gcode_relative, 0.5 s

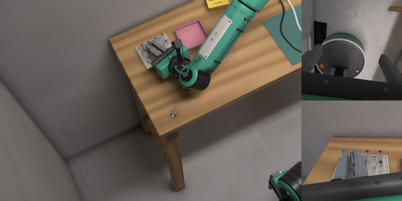R 573 -674 826, 26 -92 -28, -96 -27 2, 11. L 500 -37 929, 0 0 -100, 0 -100 0, 110. Camera 817 134 2186, -11 -42 -90, -90 43 -10

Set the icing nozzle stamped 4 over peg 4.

T1 G91 G1 X-0.3 Y1.5 Z-11.5 A-0.1 B-0.1 C-0.1 S9.1
